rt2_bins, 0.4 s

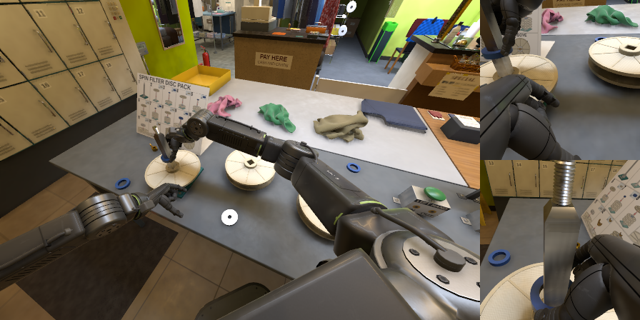R 613 69 129, -19 55 -82, 94 33 0, 30, tips 14 9 105, 12 64 105, 5 38 52, -9 36 47, -18 35 43. L 430 52 85, -15 -56 -82, -97 26 0, 50, tips 13 4 105, 13 -82 105, 5 -36 62, -8 -33 55, -18 -33 50. Base. Head -21 46. Camera 129 -28 539, 64 -25 -72, -36 -93 0

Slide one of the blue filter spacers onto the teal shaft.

0 128 128 107 128 128 128 210 127 127 127 128 128 128 128 128 128 128 128 128 128 128 128 128 128 128 128 128 128 96 128 128 128 128 128 128 128 128 128 128 128 128 128 128 128 128 128 128 128 128
